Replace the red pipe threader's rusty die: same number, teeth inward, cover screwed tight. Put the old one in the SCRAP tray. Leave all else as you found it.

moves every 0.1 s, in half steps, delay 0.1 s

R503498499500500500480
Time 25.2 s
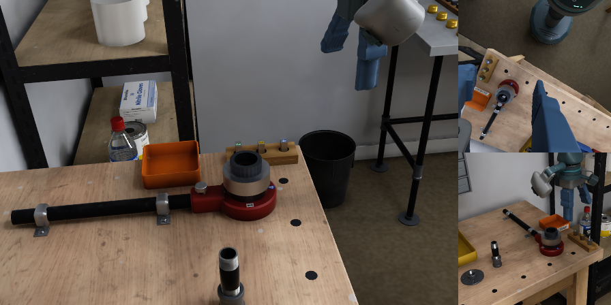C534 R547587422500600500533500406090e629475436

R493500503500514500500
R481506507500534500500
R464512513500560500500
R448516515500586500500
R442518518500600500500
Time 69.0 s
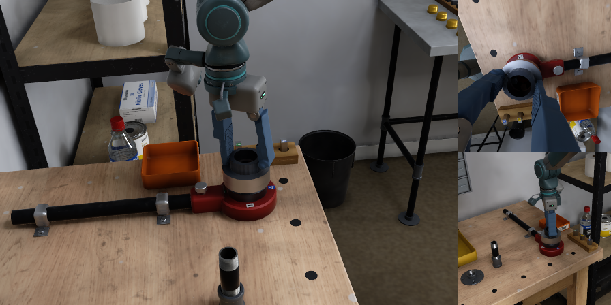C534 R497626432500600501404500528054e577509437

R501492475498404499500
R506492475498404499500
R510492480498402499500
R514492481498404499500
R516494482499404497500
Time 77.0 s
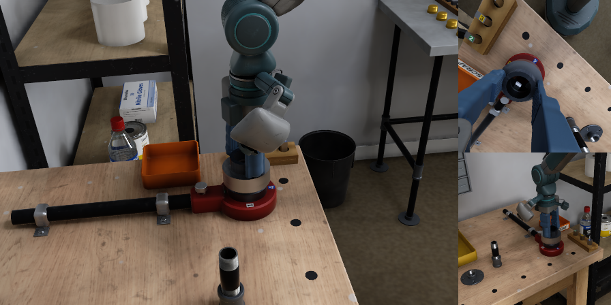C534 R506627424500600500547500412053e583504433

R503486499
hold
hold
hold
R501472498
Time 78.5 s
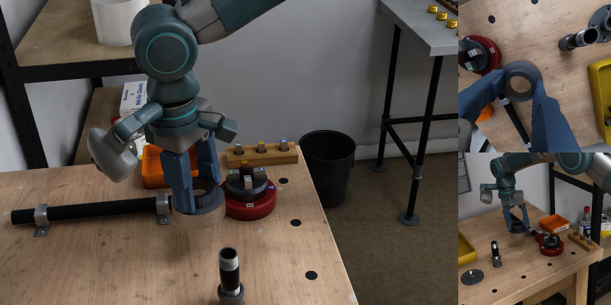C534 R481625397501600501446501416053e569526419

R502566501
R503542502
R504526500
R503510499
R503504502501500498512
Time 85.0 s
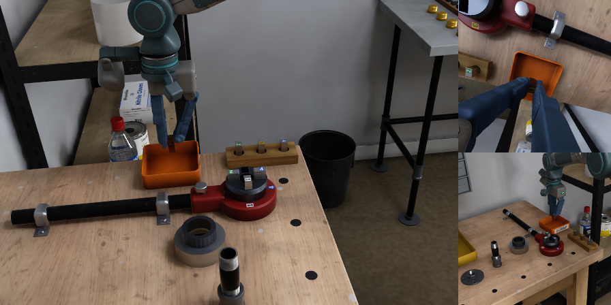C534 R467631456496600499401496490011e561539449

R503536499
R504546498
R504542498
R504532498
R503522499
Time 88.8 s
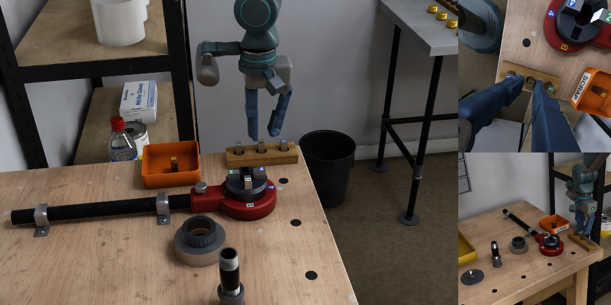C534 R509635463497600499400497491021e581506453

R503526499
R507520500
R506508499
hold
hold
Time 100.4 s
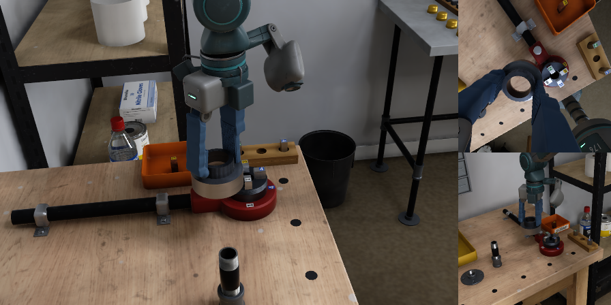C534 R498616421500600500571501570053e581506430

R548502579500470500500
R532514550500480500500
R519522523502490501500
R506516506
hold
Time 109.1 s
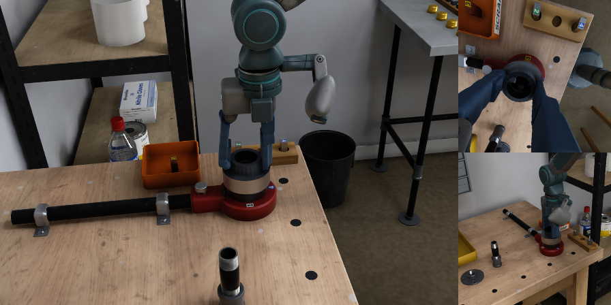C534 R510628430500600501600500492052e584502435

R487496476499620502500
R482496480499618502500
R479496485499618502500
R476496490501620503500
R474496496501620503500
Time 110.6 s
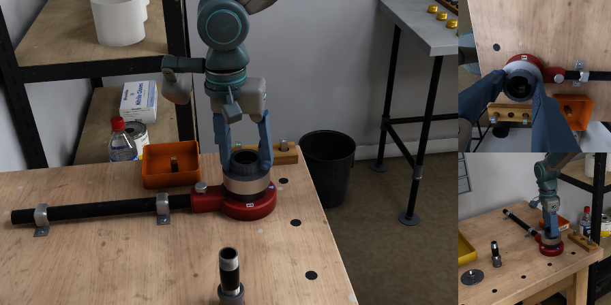C534 R497628432500600499404500528052e577510437

R511496513501572498513
R506496509501538498500
R502496504501514498500
hold
R504498498500494500500
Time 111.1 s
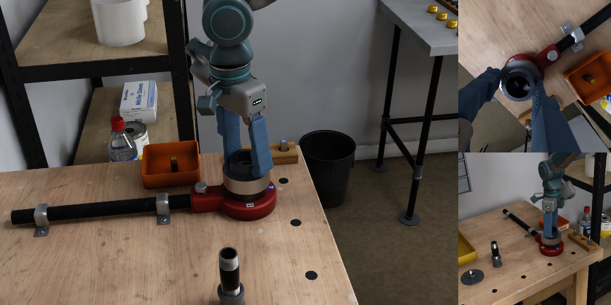C534 R498628436500600500434500575065e578509438

R498496496500470500500
R491496492500444500500
R489498484500414500500
R491498473500392500500
R498498468500382500500
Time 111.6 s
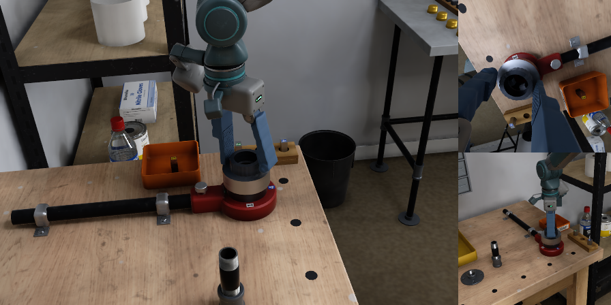C534 R496628434500600500410500544065e577510438

R504496467499380502500
R510496469499380502500
R517496473500382500500
R522498476500382500500
R527498479498380499500
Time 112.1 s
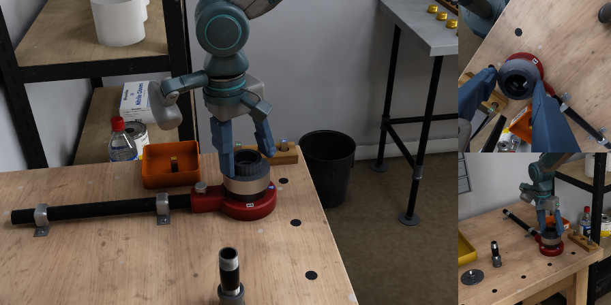C534 R497628426500600501421500439065e577510433

R532496487498380499500
R535496493498382499500
R535498500500382500500
R532498505500380500500
R529496513498380499500
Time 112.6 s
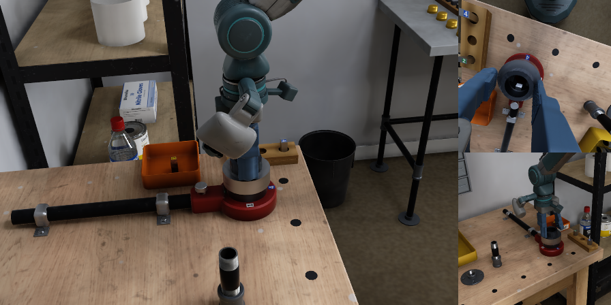C534 R505628423500600500519500402065e581505432

R527496521498380499500
R520498524500382500500
R516498528500382500500
R508498529501380498500
R502498532501380498500
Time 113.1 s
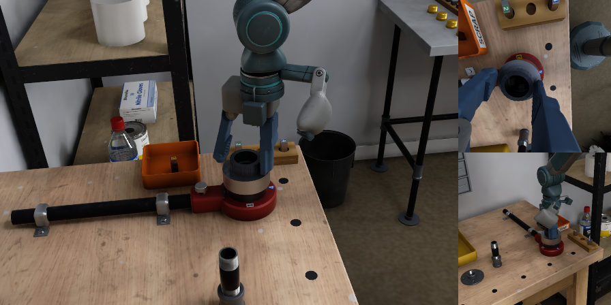C534 R510628429499600500597500474065e584502435

R496498530500380500500
R490496527500384500500
R487496518500404500500
R486498508500428500460
R491498499502460501460
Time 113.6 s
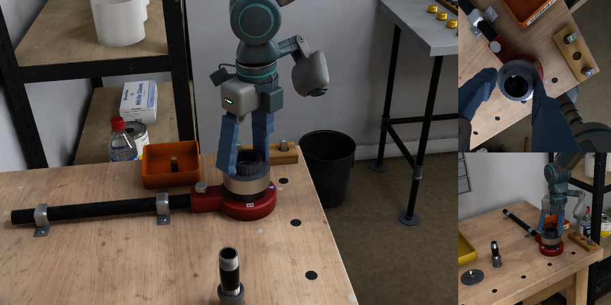C534 R508628436500600499570500571065e583503439

R498496499502486501460
R503496499500498500460
R503496499500502500490
R503496499500502500490
R503496499500500500490
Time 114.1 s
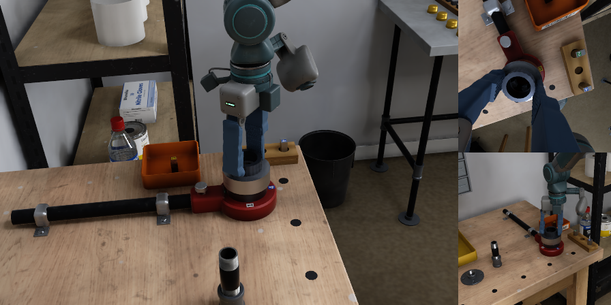C534 R507628436500600500556500583053e582504439

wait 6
R504494498
hold
hold
R509494494500528500500
R513494489502558501500
R516494482502586501500
R515494476500606500500
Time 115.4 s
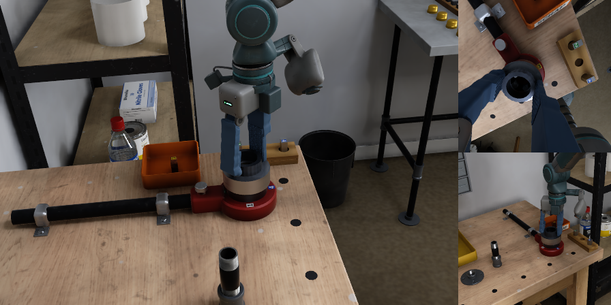C534 R508628435500600500572500569053e583503438

R511494471498616499500
R504494470500620500500
R499494471500620500500
R492494471499618502500
R487494476499618502500
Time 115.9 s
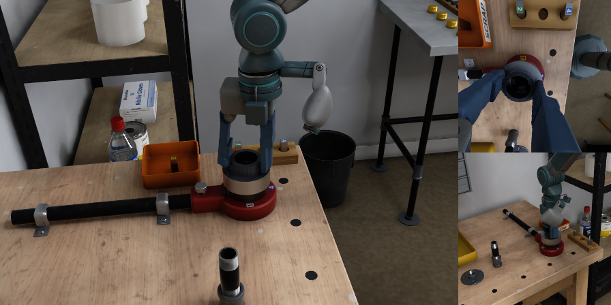C534 R510628429501600501595500470053e584503435

R480494479499618502500
R477494484499618502500
R474494489500618504500
R473494498501618503500
R473494502501618503500
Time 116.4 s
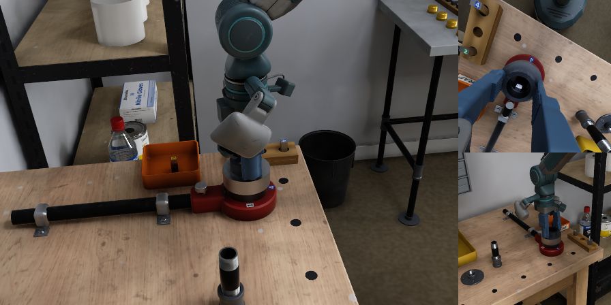C534 R505628424501600500515500401053e581506433

R475494510502618504500
R476494516503618502500
R482494522502620501500
R487494525503618499500
R493494526503618499500
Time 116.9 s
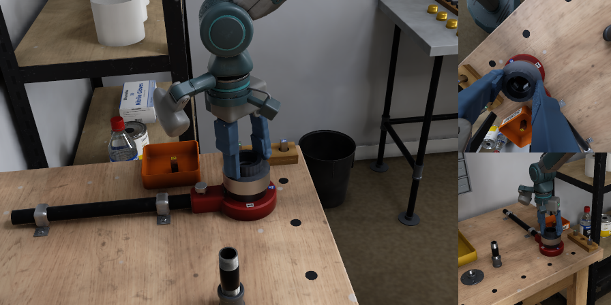C534 R498628426500600499418500443053e577510434

R498494529503618499500
R506494529503618499500
R512494526504614498500
R514494520501596498500
R514494516501572498512
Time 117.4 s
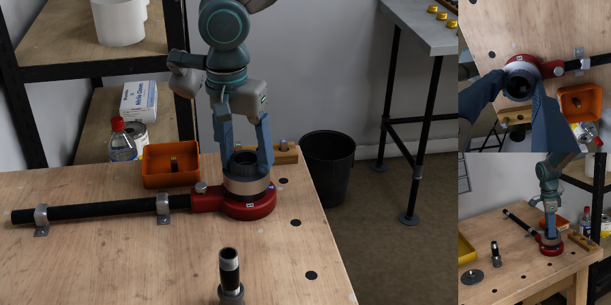C534 R497628433499600499412500548053e577509437

R509494508501540498500
hold
hold
R502498497501494498500
R496498495501472498500
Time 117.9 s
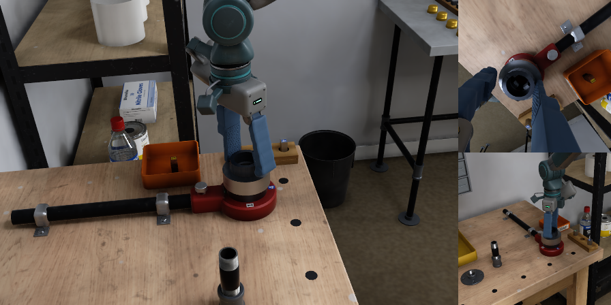C534 R499628436500600500434500575065e578509438

R491498492500444500500
R489498484500414500500
R491498473500392500500
R497498467500382500500
R504496467497380501500
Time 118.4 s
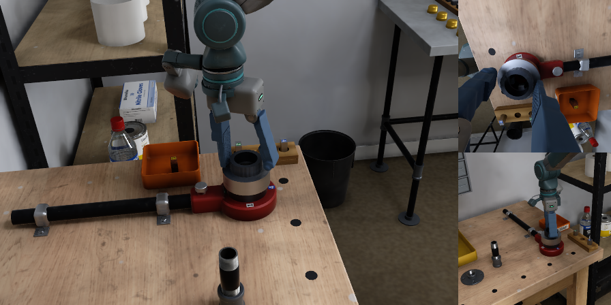C534 R496628432500600500403500524065e576511437

R512496470497380501500
R517496473499382502500
R522496476500382500500
R527498479500380500500
R532498487498380499500
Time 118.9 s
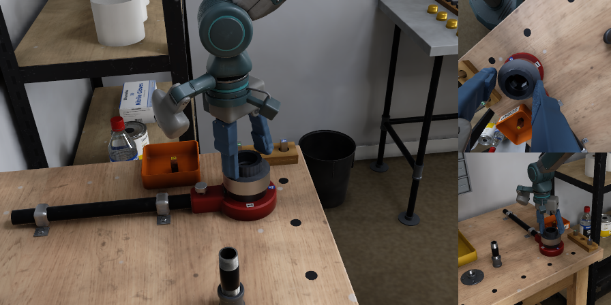C534 R498628425500600500436500423065e578509433

R535498493498382499500
R532498501498382499500
R532496505500380500500
R529496513500380500500
R528498519500380500500
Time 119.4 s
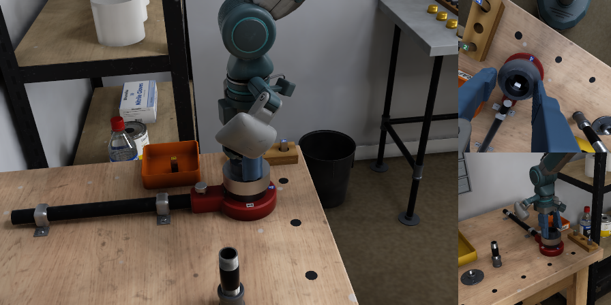C534 R506628423500600500541500409065e582504432

R522498525498382499500
R516498528499382497500
R507496530500380500500
R503496530500380500500
R496496530500380500500
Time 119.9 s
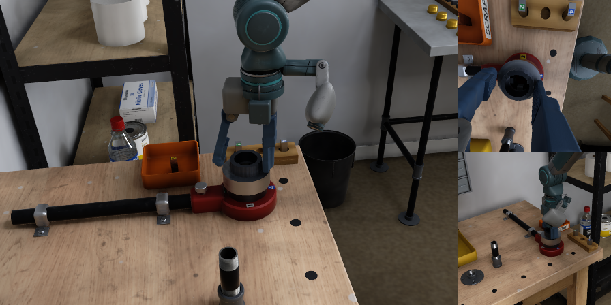C534 R511628430500600500600500497065e584502436

R489498526500384500500
R487498518502404501500
R486498508502428501460
R493498500502460501460
R498498499500486500460
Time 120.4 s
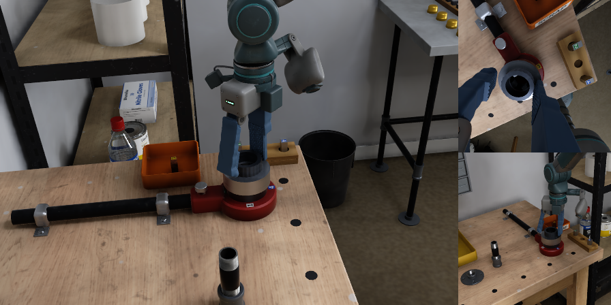C534 R507628436500600500561500579065e583503439

R503496499500498500460
R503496499500502500490
R503496499500502500490
R503496499502500501490
hold
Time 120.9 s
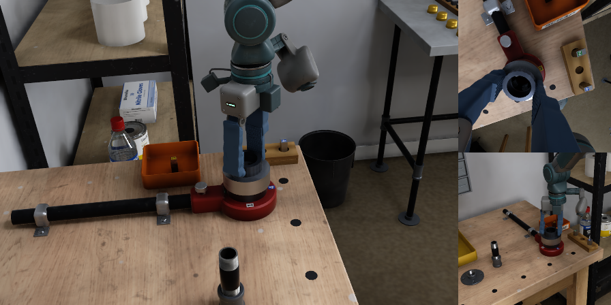C534 R507628436500600500556500583052e582504439

R503496499500500500500
hold
hold
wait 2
R508496495500528500500
R512496491500558500500
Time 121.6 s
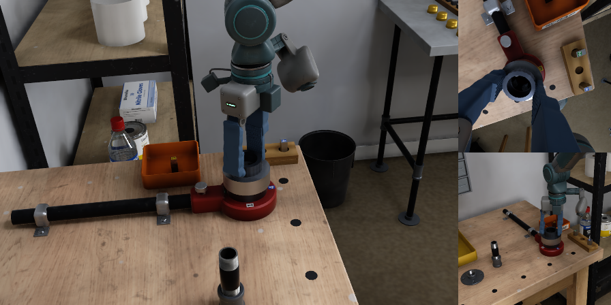C534 R507628436500600500558500582052e582504439

R515496483500588500500
R515496479500608500500
R511496474500616500500
R505496473500618500500
R500496474499618502500
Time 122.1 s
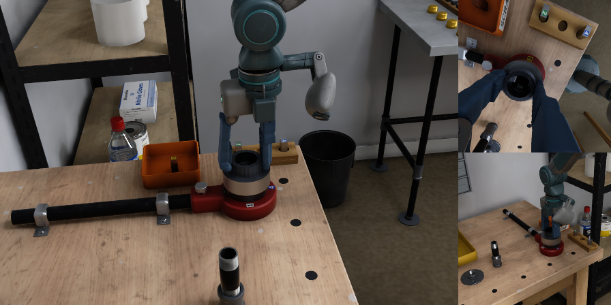C534 R510628431500600501600500504052e584502436

R494496475499618502500
R489496477499620502500
R484496481499620502500
R481496486499618502500
R477496491501618503500
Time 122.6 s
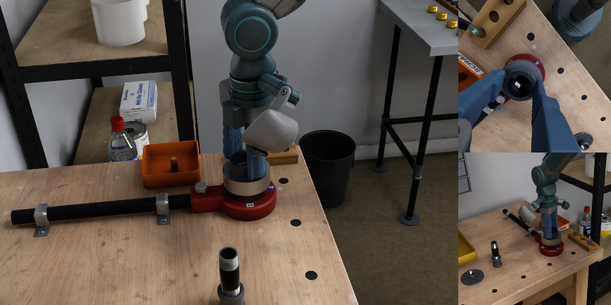C534 R506628425501600500548500412052e582504433

R476496497501620503500
R476496501501620503500
R477496507502618501500
R480496514502618501500
R483496516502612501500
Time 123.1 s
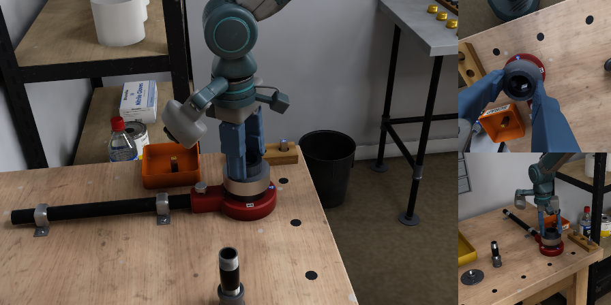C534 R499628425501600499442500418052e578509433

R489496519502604501500
R494496517502592501500
R497496517503582499500
R500496516503572499500
R501496514503564499500
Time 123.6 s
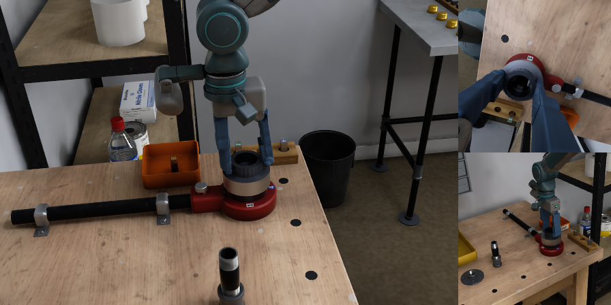C534 R497628430500600499400500492052e577510436

R503498499500500500500
R502498492500476500490
R502498492500488500490
R502498497500500500490
hold
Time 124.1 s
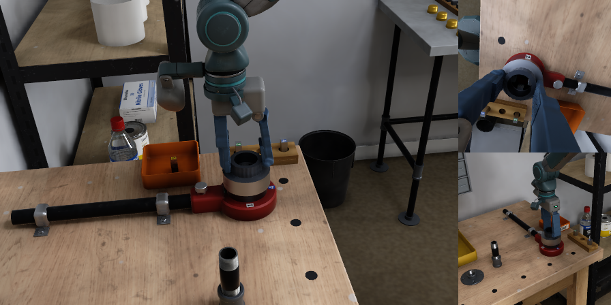C534 R497628431500600500400500497052e577510436

R502498497500502500518
hold
hold
hold
R504496500500500500500
R500484500
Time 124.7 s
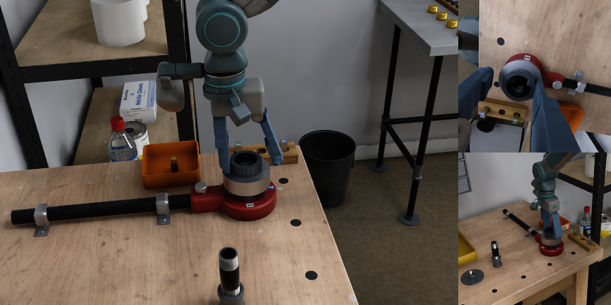C534 R496628430500600499400500498070e576511436

R495466497
R499438494
R511410497500500500520
R537402501
R568414504
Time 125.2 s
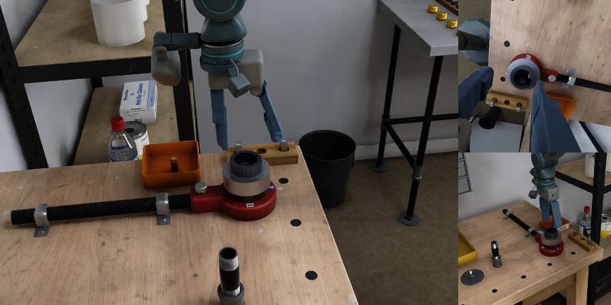C534 R497614430499600499400499498070e581505436

R587430504
R591438504
R578452503501500498500
R557466502
R534482502
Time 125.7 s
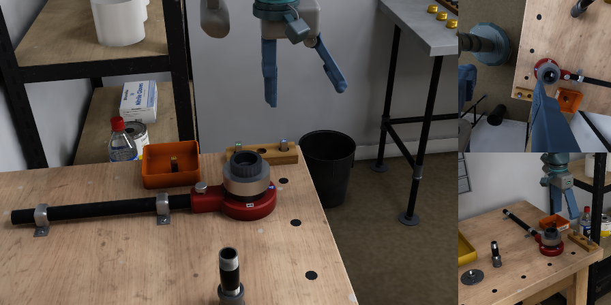C534 R518597431499600500400499498090e601488437

R516492500501500498500
hold
hold
hold
hold
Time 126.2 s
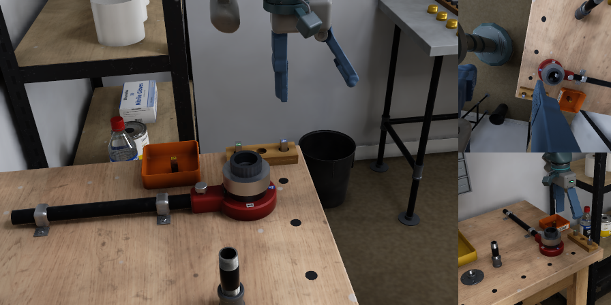C534 R520596431500600500400500498090e605486437

hold
hold
hold
hold
hold
